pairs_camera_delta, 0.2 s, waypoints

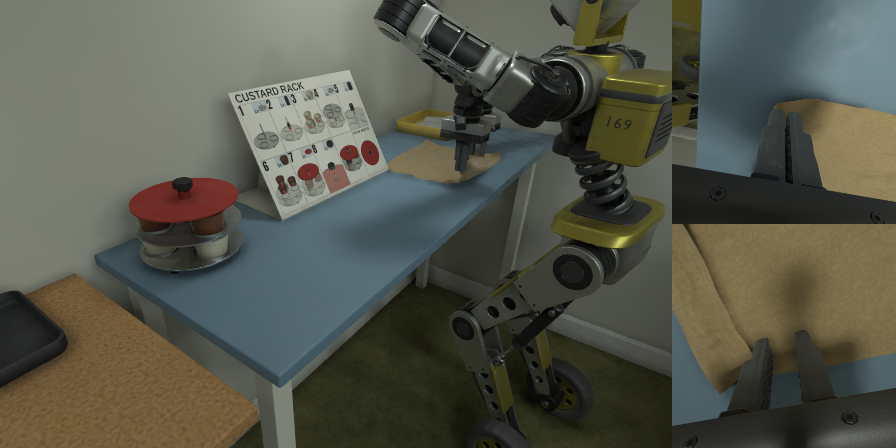R 442 -227 1400, 4 90 43, -79 -24 57, 20. L 323 -150 1157, 1 89 46, -79 -28 55, 2. Base. Camera 463, 0 -89 -46

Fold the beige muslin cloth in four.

R: position x=+4 y=+3 z=-1 rotation rx=+0.0 ry=+0.2 rz=-0.3 grip=+6 | L: position x=+0 y=+0 z=+1 rotation rx=+0.2 ry=+0.0 rz=+0.0 grip=+3 | base forward=+0 left=+0 turn_left=+0.0
